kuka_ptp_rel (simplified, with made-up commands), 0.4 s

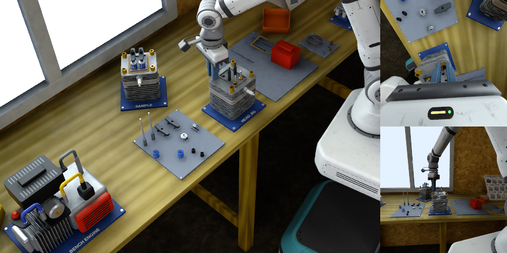R joints -23 19 104 0 57 -40, 518 198 150, 0 0 -100, 89 -45 0, 12. Torso joints 464. Base. Camera -150 1203 1247, 41 -53 -74, -83 -56 -6

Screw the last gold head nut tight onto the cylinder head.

PTP_REL {A1 0.03, A2 0.06, A3 -0.05, A4 -0.01, A5 -0.02, A6 51.07}
GRIP(6.8)
